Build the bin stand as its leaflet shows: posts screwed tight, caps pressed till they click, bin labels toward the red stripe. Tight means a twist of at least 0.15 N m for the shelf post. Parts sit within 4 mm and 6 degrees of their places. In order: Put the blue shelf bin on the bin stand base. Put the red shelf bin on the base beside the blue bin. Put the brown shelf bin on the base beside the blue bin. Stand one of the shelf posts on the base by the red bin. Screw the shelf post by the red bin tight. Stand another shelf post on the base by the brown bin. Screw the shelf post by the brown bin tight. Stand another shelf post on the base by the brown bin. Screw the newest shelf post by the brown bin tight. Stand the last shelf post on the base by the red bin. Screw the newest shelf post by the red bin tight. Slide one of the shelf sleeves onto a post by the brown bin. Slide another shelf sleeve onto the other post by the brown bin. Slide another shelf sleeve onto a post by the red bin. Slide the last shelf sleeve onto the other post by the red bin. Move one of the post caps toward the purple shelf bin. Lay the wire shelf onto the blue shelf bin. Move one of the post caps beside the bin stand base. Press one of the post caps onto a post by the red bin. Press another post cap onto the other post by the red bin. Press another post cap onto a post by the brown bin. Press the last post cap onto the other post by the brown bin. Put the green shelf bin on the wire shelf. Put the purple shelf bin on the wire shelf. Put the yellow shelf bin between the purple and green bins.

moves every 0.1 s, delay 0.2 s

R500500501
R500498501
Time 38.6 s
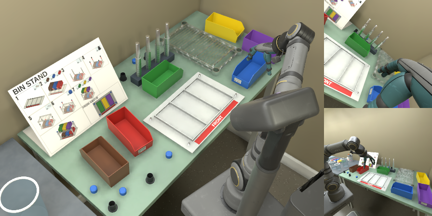C548 R589706490500600500441500581081t513490603i518589604m503590605e580683402

R500492501e500492500
R499484501e500483500
R499474501e500475500
R499467501e500471502
R500465501e500470502
R500466501e500470502
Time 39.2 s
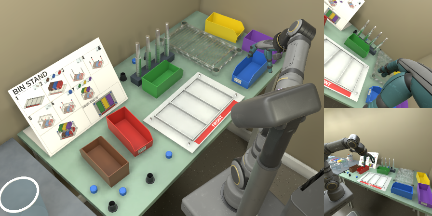C548 R589702490500600500441500581081t513490603i518589604m503590605e580679402

R500469501e500470500
R500471501e500470500
R500471501e500470500
R500471501e500470500
R499472501e500470499
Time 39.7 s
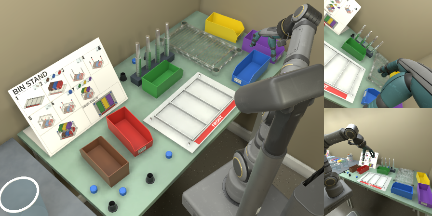C548 R589689490500600500441500581081t513490603i518589604m503590605e580668402

R499477501e500472497
Re500480497
hold
hold
hold
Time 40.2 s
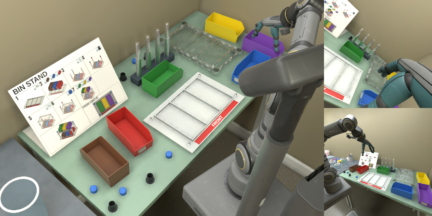C548 R589680490500600500441500581081t513490603i518589604m503590605e580657402

hold
B502499504
B510498517
B521496535
B531494551
B535494558
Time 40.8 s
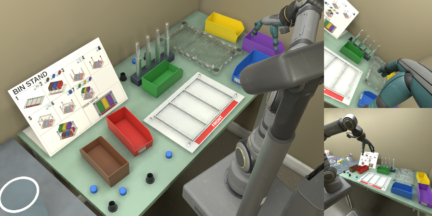C548 R587679491500600500440500580081t513490603i518589604m503590605e579656403

B534494557
B527495547
B517496530
hold
hold
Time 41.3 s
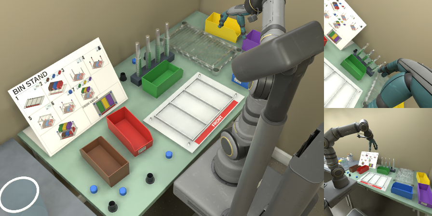C548 R560679505500600500426500567081t513490603i518589604m503590605e569656416

hold
R500499500
hold
hold
hold
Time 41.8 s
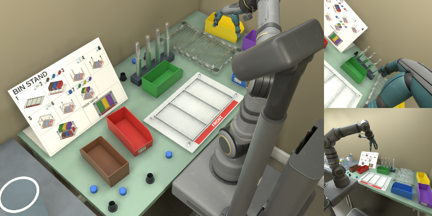C548 R558679506500600500425500566081t513490603i518589604m503590605e568656418

R499501503
R500503508501499498500
R501507517502499496500
R502512528503497494500
R505520540503496493500
R511529551503495492500
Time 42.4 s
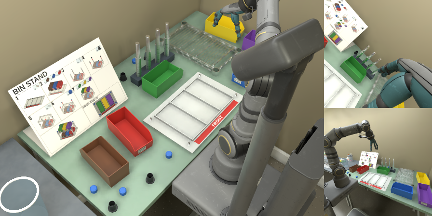C548 R558680508501600501424500566081t513490603i518589604m503590605e568656419

R518540559504494492500e488509554
R527552565504493492500e497515561
R538565568504493495500e509522565
R550576567504493498500e521530568
R559585563505494502500e532538565
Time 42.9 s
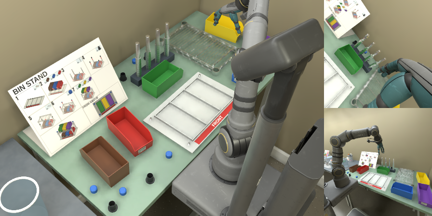C548 R563691526512599505420506560081t513490603i518589604m503590605e562658436

R568590554506496505500e542544558
R573592544508498507500e550549548
R576589533510501509500e555551537
R574583522511503509500e555551525
R569574513512505509500e552548515
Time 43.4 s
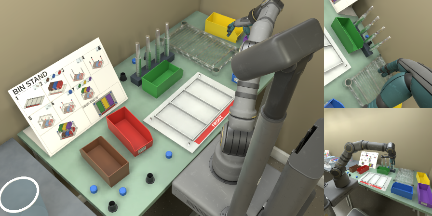C548 R585723550509599511416502554081t513490603i518589604m503590605e574672461

R561562506511506508500e546543507
R550549501510506507500
R537535499508505505500
R523522499
R511511499503502501500
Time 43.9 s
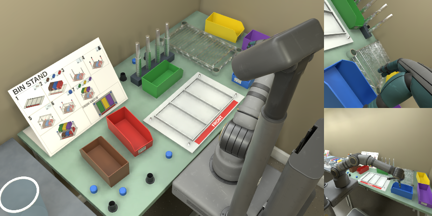C548 R610751556498597524420484557081t513490603i518589604m503590605e593691468

R504504500
hold
hold
hold
hold
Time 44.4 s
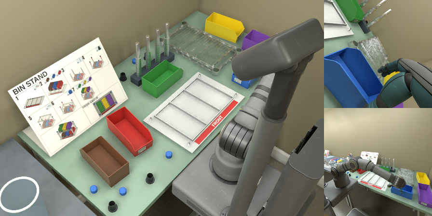C548 R616757556497596529422479559081t513490603i518589604m503590605e597695468

hold
R498499501
hold
hold
R498499500
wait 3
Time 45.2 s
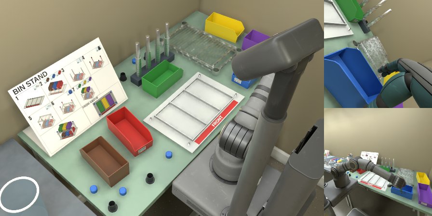C548 R616756556497596529422480559081t513490603i518589604m503590605e597695468

Rt500501501i500499501m500498500
Rt500507501i500493501m500493500
Rt500511501i500488501m500488500
Rt500514501i500489500m500488500
Rt500513500m500488500
Rt500512500i500493499m500488500
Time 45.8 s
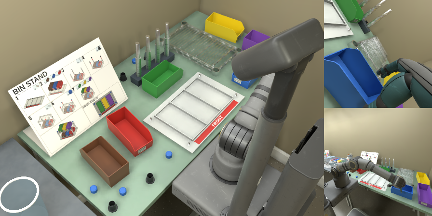C548 R616756556497596529422480559075t513495604i518582606m503584605e597695468

Rt500512500i500489500m500488500
Rt500513500i500488500m500488500
Rt500511500i500488500m500488500
Rt500510500i500488500m500488500
Rt500501500i500497500m500499500
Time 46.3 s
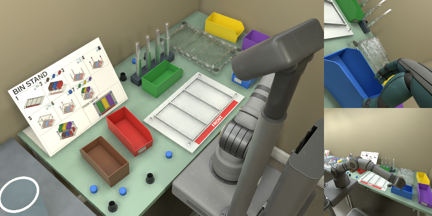C548 R616756556497596529422480559040t513514605i518566606m503565605e597695468

Rt501513497i500491498m500496499
Rt500502500i500496500m500497500
Rt500507498i500494499m500496499
Rt501517494i499488496m500492497
Rt500498500i501500500m500499500
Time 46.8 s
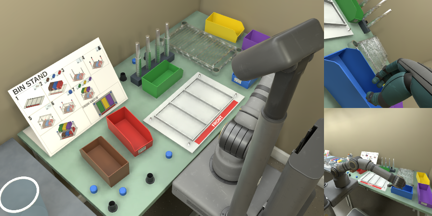C548 R616756556497596529422480559016t513527603i518554605m503556605e597695468

R499500500t501507498i500495498m500497499
R499507500t499490504i501507503m500503502
R499516500500501500500
R499523500t499493502i500505502
R499526500
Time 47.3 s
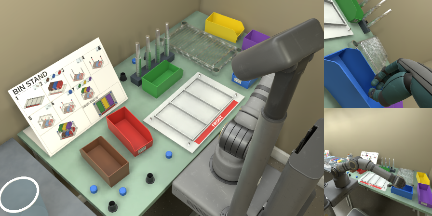C548 R616757556497596529422480559005t514532602i518548604m503551604e597695468

R500524500
R499521500
R500516500
R499512500
hold
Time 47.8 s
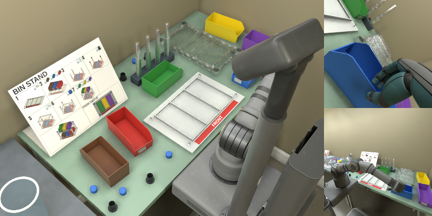C548 R616766556497596529422479560016t512525604i518553606m503553605e598698469

R499503500
hold
hold
hold
Rt500504500i500495500m500495500
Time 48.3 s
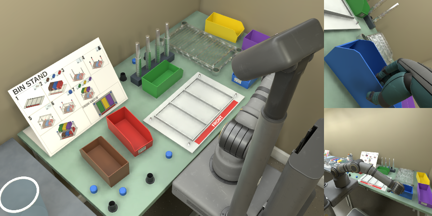C548 R616769556497596529422479560016t512525604i518553606m503553605e598700469

Rt500505500i500494500
Ri500494500m500495500
Rt500504500i500494500m500495500
Rt500504500i500494500m500495500
Rt500504500i500494499m500495499
Rt500504500i500496499m500495500
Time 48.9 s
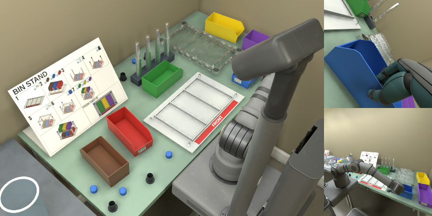C548 R616769556497596529422479560005t513530604i518547606m503548605e598700469

Rt500503499i500495498m500498499
Rt502518492i499487494m500495497
Rt504530483i497479489m501491494
R499497500t505535478i496476486m501489493
R499491500i494478488m501488493
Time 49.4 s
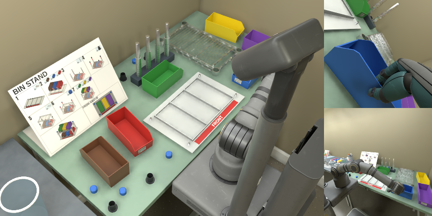C548 R616769556497596529422479560000t513533604i521542605m503543605e598700469

R497482499500499500500i495477487m500486492
R494472497500497500500t507532480
R487467494500492500500i497476486
R477468488500486500500
R467473482499480500500
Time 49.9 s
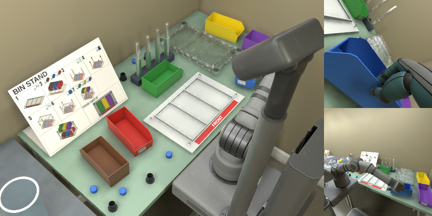C548 R615764556497596529421479558000t511534603i518541605m504545605e598698469

R461480479499476500500
R459485478499474500500t509533479
R458489478500473500500
R458492477500473500500
R457494477500473500500
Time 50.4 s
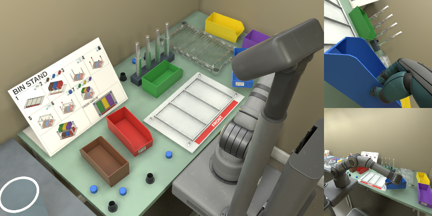C548 R602755549489596527409480535000t511534603i518541605m505545606e594690467

R457495477499473501500
R458496477499473501500
R458497478499473501500
R458497478500474500500
R458498478500474500500i497478487m500485491
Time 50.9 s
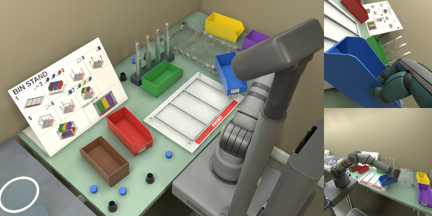C548 R586753540481596521402480501000t511534603i518541605m505545606e590686466

R458498478500474500500
R457499477499473500500
R458500478499474500500
R457500478499474500500
R458501478499474501500
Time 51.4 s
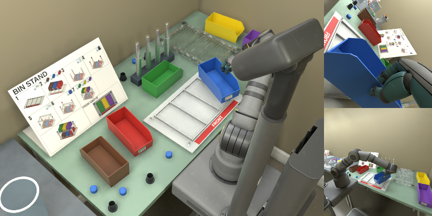C548 R570752531475596513408480467000t511534603i518541605m503545605e585683467

R458502478500474500500t510533479
R459504478500474500500
R461505480500476500500
R466507482499478500500
R471510485499482500500
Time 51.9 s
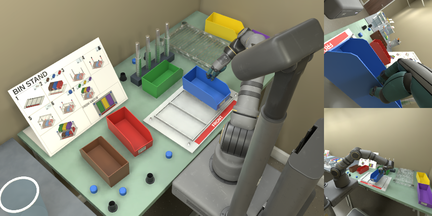C548 R553753522472596504425480437000t511534603i518541605m503545605e578681468

R478513489499486500500
R484513492500491501500
R491510496
hold
R498501499500499500500
